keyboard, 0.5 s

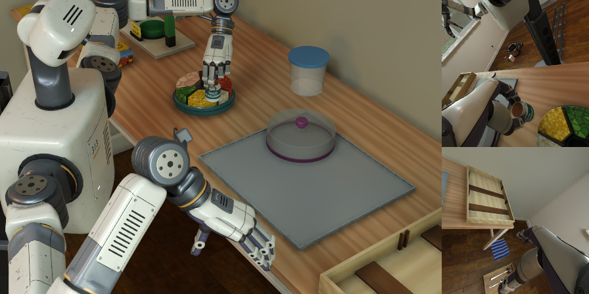R 11 823 825, 0 100 0, 100 0 -10, 96, tips 15 -12 123, 21 106 124, 4 106 125, -13 107 122, -28 104 102. L -30 1024 1705, 1 100 0, 23 0 97, 31, tips 15 -23 124, 23 -68 125, 6 -70 126, -10 -42 56, -22 -42 51. Base. Camera 1156, 0 59 81, 100 1 0

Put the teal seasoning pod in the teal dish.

L> a23 f6 w89 q14 x15 thumb 0 -4 -1 index 0 2 -1 middle 0 1 -1
